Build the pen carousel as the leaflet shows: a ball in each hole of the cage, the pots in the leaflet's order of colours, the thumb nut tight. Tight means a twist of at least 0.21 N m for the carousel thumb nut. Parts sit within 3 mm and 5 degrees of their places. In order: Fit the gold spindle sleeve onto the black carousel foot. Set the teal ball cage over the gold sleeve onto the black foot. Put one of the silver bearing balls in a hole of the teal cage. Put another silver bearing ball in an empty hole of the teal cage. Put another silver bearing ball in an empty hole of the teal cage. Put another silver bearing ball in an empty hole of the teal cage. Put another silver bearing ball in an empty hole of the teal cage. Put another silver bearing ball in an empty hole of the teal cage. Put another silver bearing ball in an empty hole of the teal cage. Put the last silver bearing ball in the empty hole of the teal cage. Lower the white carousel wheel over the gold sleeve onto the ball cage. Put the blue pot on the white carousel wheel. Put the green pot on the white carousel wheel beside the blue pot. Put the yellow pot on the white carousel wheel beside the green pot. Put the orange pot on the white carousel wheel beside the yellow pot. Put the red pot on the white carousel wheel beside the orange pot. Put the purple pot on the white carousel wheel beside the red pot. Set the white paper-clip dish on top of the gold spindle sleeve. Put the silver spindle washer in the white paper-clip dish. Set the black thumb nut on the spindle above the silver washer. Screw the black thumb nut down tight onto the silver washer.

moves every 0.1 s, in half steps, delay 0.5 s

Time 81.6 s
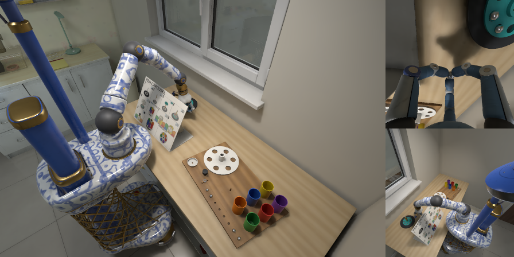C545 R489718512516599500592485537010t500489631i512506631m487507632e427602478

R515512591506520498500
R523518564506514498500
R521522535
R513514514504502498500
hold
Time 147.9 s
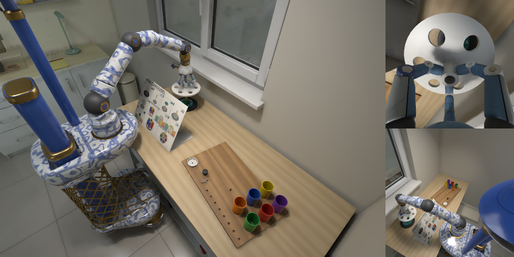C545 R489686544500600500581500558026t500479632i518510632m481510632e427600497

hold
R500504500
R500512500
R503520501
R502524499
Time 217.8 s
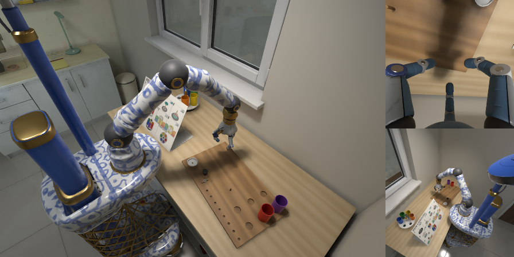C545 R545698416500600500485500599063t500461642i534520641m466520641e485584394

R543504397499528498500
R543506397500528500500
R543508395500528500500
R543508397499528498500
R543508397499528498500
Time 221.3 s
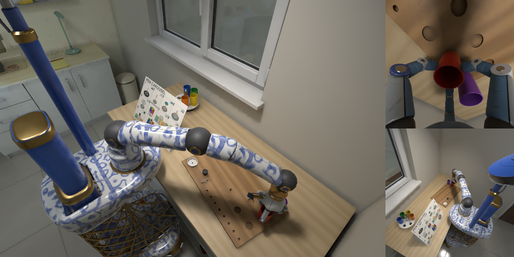C545 R578717338500600500561500579048t500466638i527515633m473515633e505627362

R472456551500490500500
R459460578501488497500
R451466594501486497500
R446468599500486500500
R449470600500488500500
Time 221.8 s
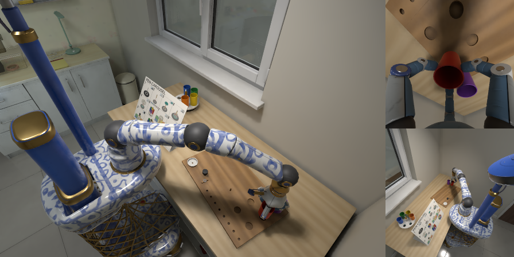C545 R577708341500600500559500580047t500467638i527515633m473515633e503619363

R449470602500488500500
R451472599500488500500
R449472602500486500500t500506497i493497497m507496497
R449472602500488500500
R449472602502488499500
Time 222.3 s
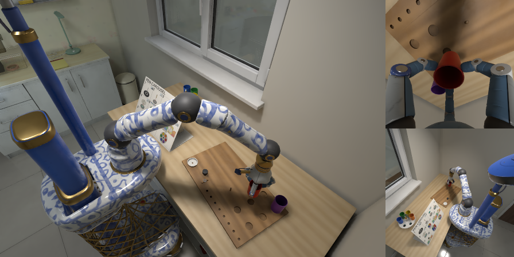C545 R565699364503600500550499587047t500467638i527515633m473515633e493595375

R451472601502488499500
R451470601500488500500
R452470603500488500500
R451472601500488500500
R451474599500488500500
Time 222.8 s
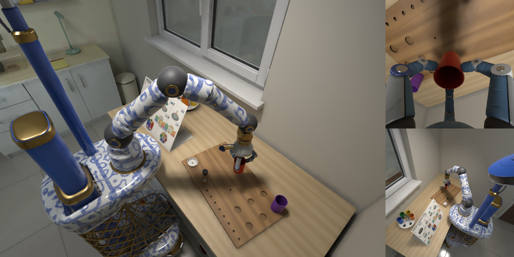C545 R551692391505600500540498592047t500467637i527515633m473515633e482581386

R449474600500488500500
R449474602500490500500
R449474602499490498500
R451474599501488497500
R449474600502488499500
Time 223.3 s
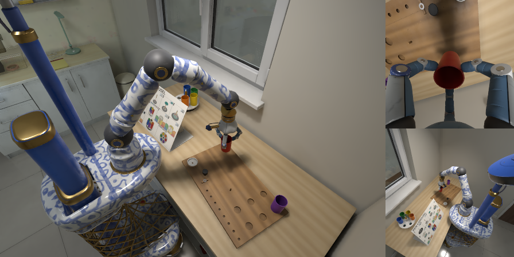C545 R539685418506600500530498595047t500467637i527515633m473515633e471574396

R451474599500488500500t500506498i493497498m507496498
R451474601499488498500
R449476602499488498500
R451476599499490498500
R451476601502490499500
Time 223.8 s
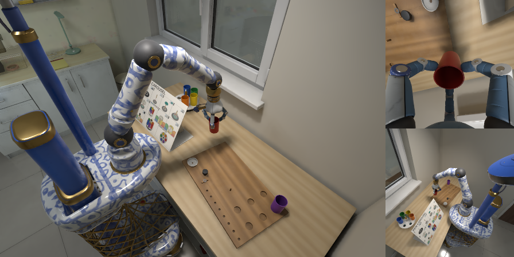C545 R525678444508600501520498598047t500467637i527515633m473515633e463571405

R451476601502488499500
R449478602499488498500
R452478603499488498500
R452480603499488498500
R453482600501488497500
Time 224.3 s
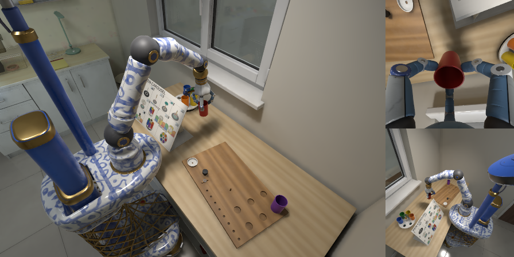C545 R512671471510600501510498600048t500467637i527516634m472516634e460572414

R451482601501488497500
R449484602501488497500
R448490602501488497500
R445496601499486498500
R441506597498486496500
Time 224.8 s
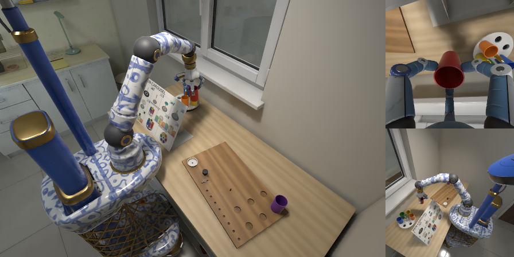C545 R499666499511599501498500600048t500467637i527516634m472516634e459578428

R436520590500484496500
R437546572500484496500
R441570555501484497500
R453590537501488497500
R467602520499492498500
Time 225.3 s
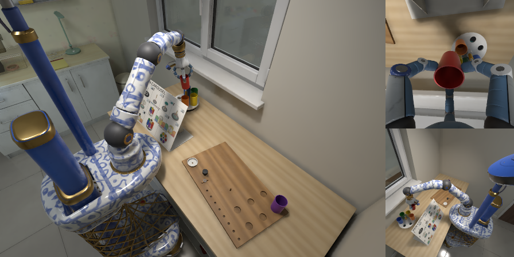C545 R485664526513599500487501599048t500467637i527516634m472516634e455592447

R480606509
R491598504502498499500
R496578502
R498552501
R500526500
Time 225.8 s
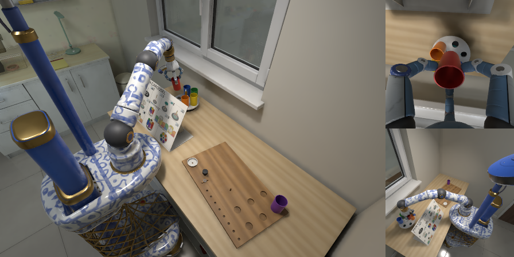C545 R471683539516599501475503597048t500467637i527516634m472516634e449606459

hold
hold
hold
R505510502501500502500
R510522502
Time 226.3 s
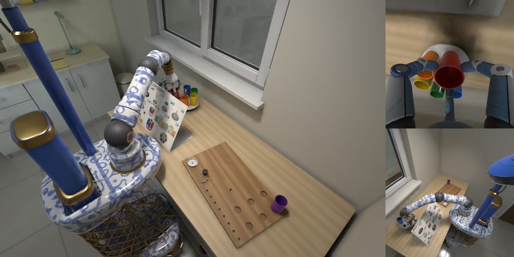C545 R470701539516599501474503597048t500467637i527516634m472516634e449612462

R512526503501500502500
R512526503
R508520503503500501500
R503516501e511508500
R497508499
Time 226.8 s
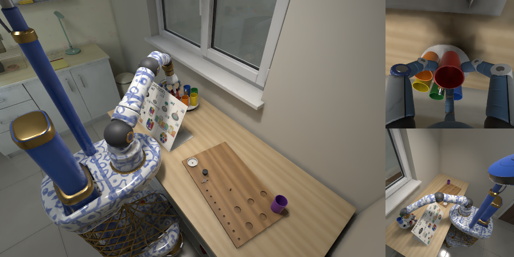C545 R471704540515599502474502597048t500467637i527516634m472516634e450614462

R497504497
R494502496
R495504498497500503500
R503504501494500511500
R511506506492500516500
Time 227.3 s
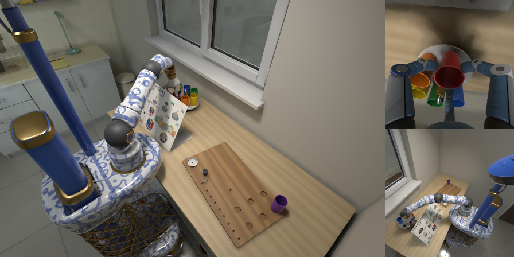C545 R472709540514599503474501597048t500467637i527516634m472516634e452617463

R516508506492500516500
R515508505494500516500
R510504502496500510500
R504502500
hold
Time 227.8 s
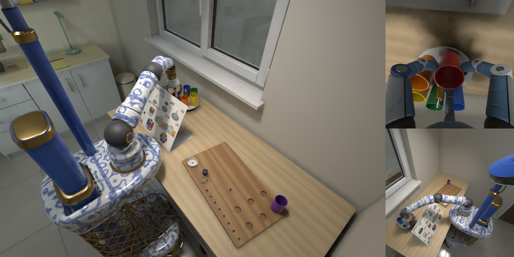C545 R472710540508600499474503596048t500467637i527516634m472515634e454622464

hold
hold
R500500500t500504499i495497498m505497498
Rt500502500i498499500m502499500
Rt500499501i500500501m500500501
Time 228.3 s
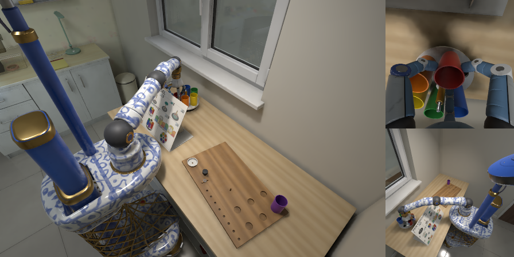C545 R474711541501600496474504596048t500467637i527516634m472516634e455631466

Ri501501502m499501502
Rt500498502i501501503m498501503
Rt500497503i502501503m498501503
Ri502501503m498501503
R500498500t500499501
R500496500t500500499i502501501m499501501
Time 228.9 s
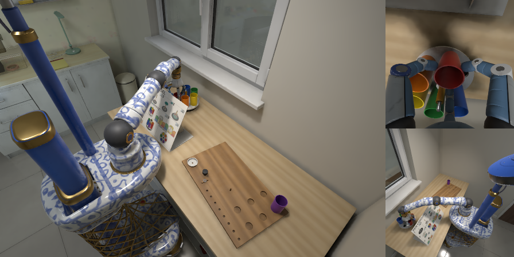C545 R474711541501600496474504596050t500466638i528516635m471516635e455631466

R500482500t500500498
R501464497t500499499m499501500
R505444487500504500500
R511430474499508498500t500497502i503502503m497502503
R528438447501514497500t500497502
